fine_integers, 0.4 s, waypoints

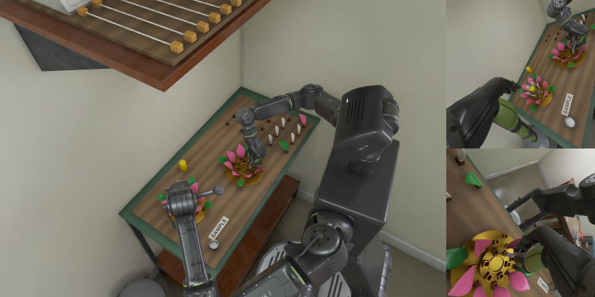R 392 -185 97, 22 29 -93, -97 6 -22, 1, tips 14 37 124, 24 54 125, 6 53 126, -10 43 56, -22 41 51. L 461 202 310, 0 0 -100, -70 72 0, 96, tips 15 12 123, 21 -106 124, 4 -106 125, -13 -107 122, -28 -104 102. Base. Camera 112 573 1192, 30 -55 -78, -90 -44 -4
39170,-18509,9742,-19339,19835,710,98,1425,3721,12404,2379,5356,12488,583,5283,12576,-988,4307,5594,-2198,4149,5074,46102,20202,31033,11829,-29081,-22,9600,1507,1200,12308,2109,-10565,12424,399,-10618,12530,-1254,-10691,12154,-2815,-10436,10223,0,0,0

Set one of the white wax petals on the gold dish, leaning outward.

39141,-18493,8717,-19321,19859,689,0,1382,5109,11913,2263,4865,12293,539,4487,12184,-1004,4290,5580,-2152,4156,5106,46091,20175,31045,11831,-29086,-32,9600,1502,1195,12310,2112,-10562,12425,399,-10616,12531,-1257,-10692,12153,-2817,-10435,10224,-4,-21,2
